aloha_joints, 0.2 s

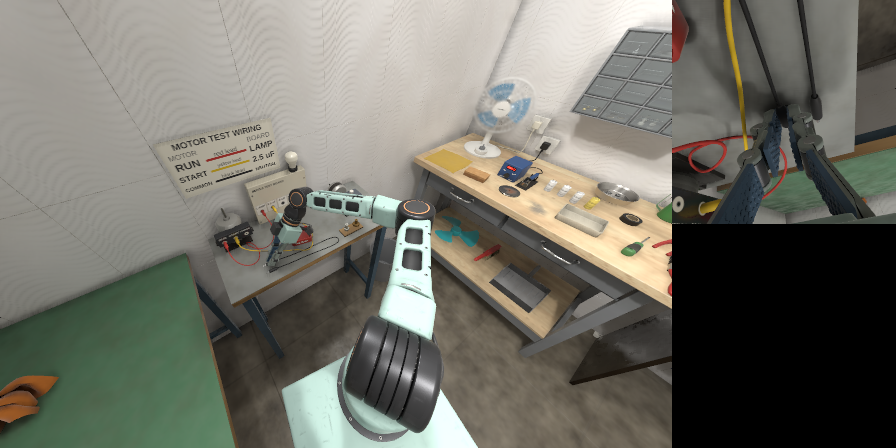R joints 51 97 82 94 -70 63 -58, 541 116 23, -4 54 -84, -100 -8 0, 10. Torso joints 399. Camera -7 101 717, 64 -29 -72, -42 -91 0
[0.882, 1.690, 1.437, 1.646, -1.221, 1.107, -1.018, 0.07, 0.399]

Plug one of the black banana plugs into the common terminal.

[0.888, 1.676, 1.440, 1.662, -1.222, 1.098, -1.000, 0.00, 0.399]
